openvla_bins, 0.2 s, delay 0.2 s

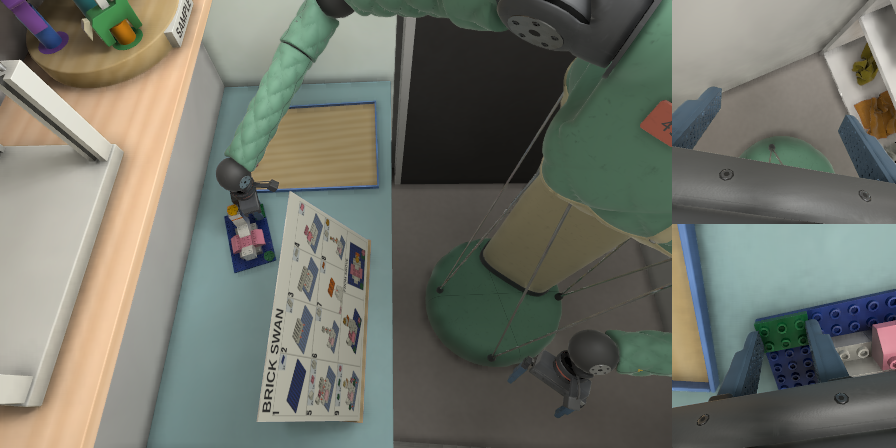R -239 -44 1172, 11 40 91, 28 87 -42, 40. L 482 412 927, -22 72 66, -77 -54 33, 110. Base. Camera 1049, -11 -40 -91

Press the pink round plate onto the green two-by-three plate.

128 126 125 128 128 128 128 128 128 128 128 128 128 255 128 128 128
